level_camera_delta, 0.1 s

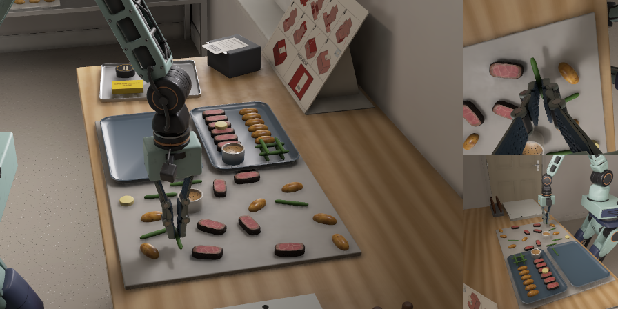R -101 832 1188, 1 100 0, -97 1 -25, 8. Base. Camera 894, 0 50 87, 100 0 0

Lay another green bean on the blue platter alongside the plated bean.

R495485543500500500498 B500500500
